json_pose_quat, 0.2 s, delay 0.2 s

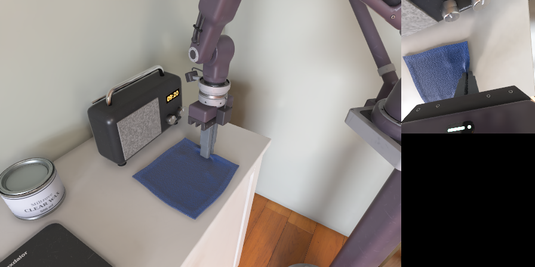R 443 -182 817, 7 6 -100, -76 -64 -9, 4. Camera 566 299 1258, -17 -77 -61, -98 20 2
{"arm": {"position": [0.443, -0.182, 0.817], "rotation": [0.043, -0.907, 0.419, -0.019], "gripper": 0.004}}

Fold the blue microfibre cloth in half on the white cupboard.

{"arm": {"position": [0.465, -0.163, 0.859], "rotation": [0.023, -0.909, 0.416, -0.007], "gripper": 0.000}}
